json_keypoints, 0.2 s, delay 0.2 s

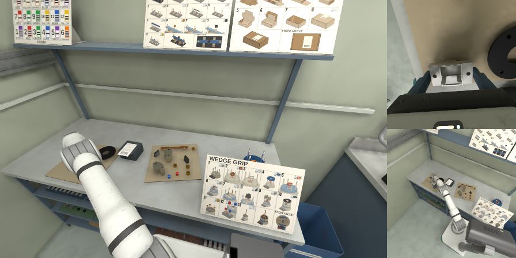R 686 -389 53, 0 0 -100, 0 -100 0, 92. Base. Head -77 36. Camera -57 65 780, 18 -79 -58, -98 -22 0
{"arm": {"points": [686.2, -389.8, 173.2, 685.6, -333.5, 53.3, 686.1, -445.4, 53.0]}, "base": [0.0, 0.0, 0.000], "head": [-1.350, 0.625]}

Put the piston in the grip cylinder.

{"arm": {"points": [686.5, -389.8, 215.2, 685.8, -338.6, 95.3, 686.3, -440.3, 95.0]}, "base": [-0.2, 0.0, 0.000]}
